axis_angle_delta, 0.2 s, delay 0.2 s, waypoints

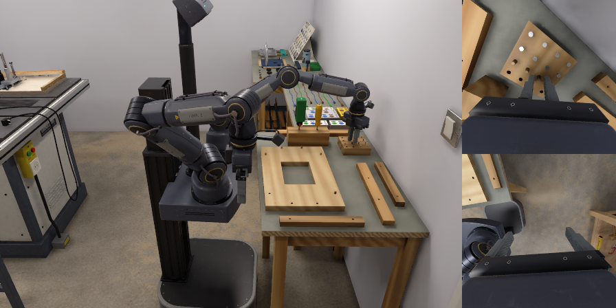R 206 -484 272, 0 0 -100, 0 -100 0, 110. L 654 221 60, 0 0 -100, 56 -83 0, 20. Base. Camera 260 -1264 810, -9 86 -49, 100 10 -2

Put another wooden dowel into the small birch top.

right position: 0.0 0.0 0.0; rotation: -0.55 -0.83 -0.02 0.1
left position: 0.0 0.0 -0.7; rotation: 0.41 -0.26 0.87 0.9; gripper: 0.0
base: 0.0 0.0 0.0
